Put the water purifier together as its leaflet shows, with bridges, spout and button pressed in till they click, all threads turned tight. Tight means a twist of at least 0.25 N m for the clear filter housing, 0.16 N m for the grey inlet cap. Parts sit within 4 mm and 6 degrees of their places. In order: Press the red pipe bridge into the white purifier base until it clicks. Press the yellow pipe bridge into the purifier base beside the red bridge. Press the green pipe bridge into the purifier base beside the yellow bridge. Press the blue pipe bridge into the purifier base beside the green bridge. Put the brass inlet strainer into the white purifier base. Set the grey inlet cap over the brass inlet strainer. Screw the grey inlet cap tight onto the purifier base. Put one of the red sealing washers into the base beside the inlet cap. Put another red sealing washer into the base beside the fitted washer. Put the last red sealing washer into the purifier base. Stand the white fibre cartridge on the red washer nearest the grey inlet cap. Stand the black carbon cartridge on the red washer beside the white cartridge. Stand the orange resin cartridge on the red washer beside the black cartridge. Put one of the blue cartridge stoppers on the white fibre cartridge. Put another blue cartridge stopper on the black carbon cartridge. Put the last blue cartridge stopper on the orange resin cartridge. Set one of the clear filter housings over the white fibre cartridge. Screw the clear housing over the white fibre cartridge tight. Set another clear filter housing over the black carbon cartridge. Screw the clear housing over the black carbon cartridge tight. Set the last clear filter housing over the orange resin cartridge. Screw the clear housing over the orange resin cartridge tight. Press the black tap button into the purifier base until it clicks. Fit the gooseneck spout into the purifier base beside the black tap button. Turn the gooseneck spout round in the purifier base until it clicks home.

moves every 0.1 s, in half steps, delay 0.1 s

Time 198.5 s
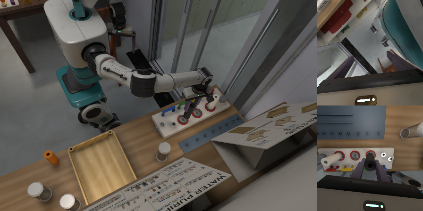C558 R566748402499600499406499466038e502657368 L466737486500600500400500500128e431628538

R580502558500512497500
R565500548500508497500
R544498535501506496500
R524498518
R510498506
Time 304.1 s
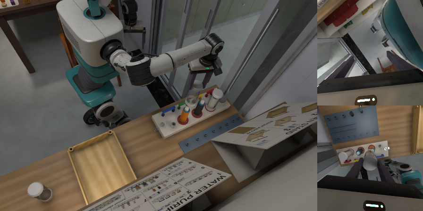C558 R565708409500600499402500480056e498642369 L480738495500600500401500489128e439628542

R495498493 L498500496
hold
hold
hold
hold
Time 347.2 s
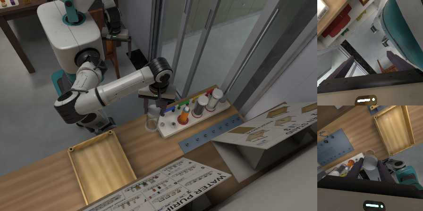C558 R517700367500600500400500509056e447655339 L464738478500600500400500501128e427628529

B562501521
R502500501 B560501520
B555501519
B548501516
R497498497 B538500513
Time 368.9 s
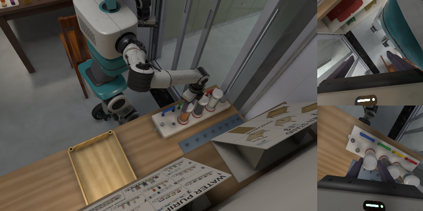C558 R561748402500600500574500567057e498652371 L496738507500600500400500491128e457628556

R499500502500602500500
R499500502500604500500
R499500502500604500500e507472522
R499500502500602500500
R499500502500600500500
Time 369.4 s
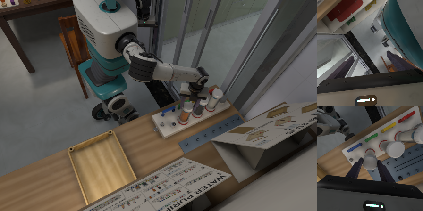C558 R561748402501600500597500477057e500644377 L496738507500600500400500491128e457628556

R500500500500588500500
R500500500500570500500e506480518
R500500500500540500500
hold
hold
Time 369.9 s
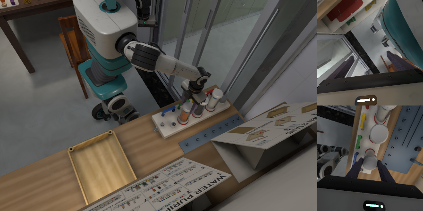C558 R561748402501600500559500419057e502638382 L496738507500600500400500491128e456628556

R500500500500500500511
hold
hold
hold
hold
R500500500500482500500
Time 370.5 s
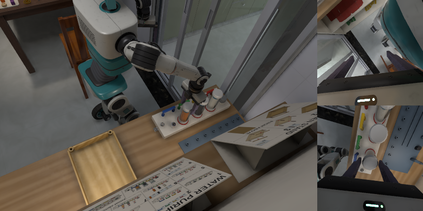C558 R561748402501600500559500419068e502638382 L496738507500600500400500491128e456628556

R500500500500452500500
R500500500500424500500
R500500500500408500500
R500500500500400500500e491536471
R500500500500398500500
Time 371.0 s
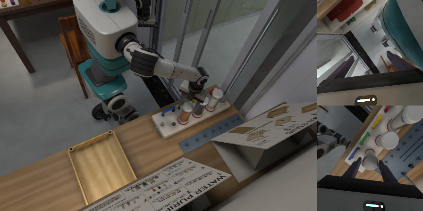C558 R561748402501600500591500458068e500643378 L496738507500600500400500491128e456628556

R500500500500398500500
R500500500500396500500
R500500500500396500500
R500500500500398500500e497530482
R500500500500398500500
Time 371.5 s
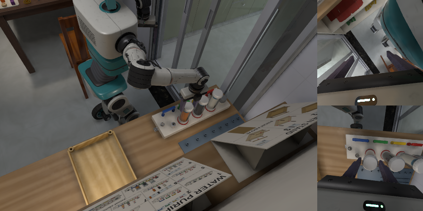C558 R561748402500600501586500552068e499651372 L496738507500600500400500491128e456628556

R500500500500396500500
R498500499500396500500
R500500500500398500500
R500500500500398500500e498526487
R500500500500398500500
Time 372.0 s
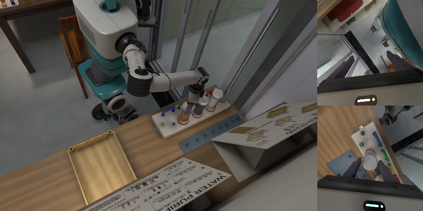C558 R561748402500600500506500600068e498657369 L496738507500600500400500491128e457628556

R500500500500398500500
R500500500500396500500
R500500500500396500500
R500502500500398500500e499522492
R500500500500398500500
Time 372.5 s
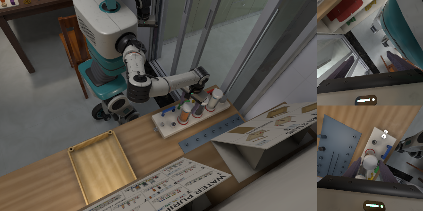C558 R561748402500600500421500561068e498663366 L496738507500600500400500491128e456628556

R500500500502396501500
R500500500502396501500
R500500500500398500500
R500500500500406500500e500518494
R500500500500418500500
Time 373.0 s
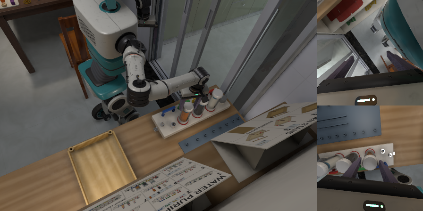C558 R561748402500600500405500469068e497667365 L496738507500600500400500491128e457628556

R500500500500444500500
R499500502500476500500
hold
R500500500500500500483
hold
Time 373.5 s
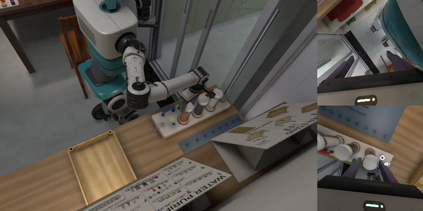C558 R561748402500600500427500432068e497669364 L496738507500600500400500491128e457628556

hold
hold
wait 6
R500500500500500500493
R500500500500518500504
R500500500500548500500
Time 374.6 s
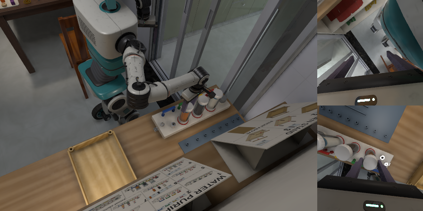C558 R561748402500600500427500432057e497669364 L496738507500600500400500491128e457628556

R498500499500574500500
R498500499500590500500e500492503
R498500499499596502500
R498500499499598502500
R498500499499600502500
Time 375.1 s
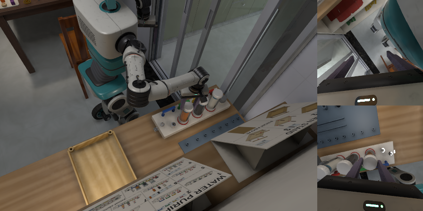C558 R561748402500600500400500494057e497667365 L496738507500600500400500491128e457628556

R498500499499600502500
R498500499499600502500e502488504
R498500499499600502500
R498500499500600500500
R498500499500600500500
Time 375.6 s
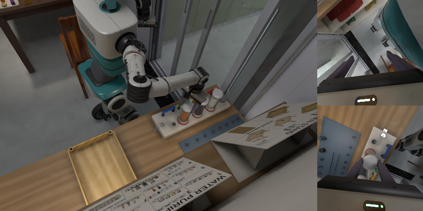C558 R561748402500600500436500577057e498662366 L496738507500600500400500491128e457628556

R497500500500600500500
R497500500500600500500e499484507
R497500500502600501500
R497500500502600501500
R497500500502600501500
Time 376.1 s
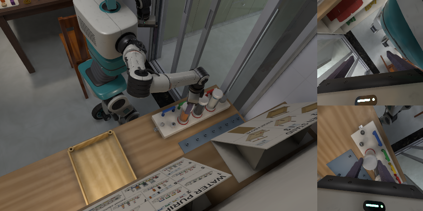C558 R561748402500600500525500597057e498657369 L496738507500600500400500491128e457628556

R497500500502600501500e504480511
R497500500502600501500
R499500502500600500500
R499500502500600500500
R499500502500600500500e504476517
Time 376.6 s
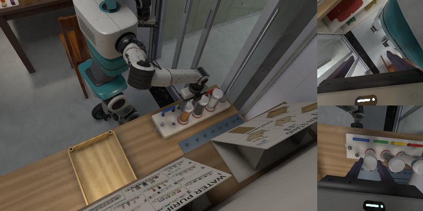C558 R561748402500600500593500536057e499650373 L496738507500600500400500491128e457628556

R499500502500600500500
R499500502500600500500
R499500502500592500500
R500500500500580500500
R500500500500554500500e504488511
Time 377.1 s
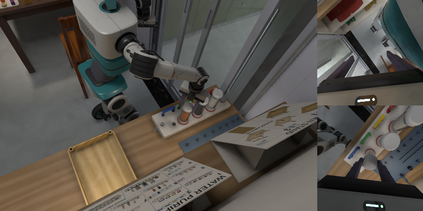C558 R561748402500600500585500448057e501642378 L496738507500600500400500491128e457628556

R500500500500526500500
hold
hold
R499500502500502500511
R499500502500500500500
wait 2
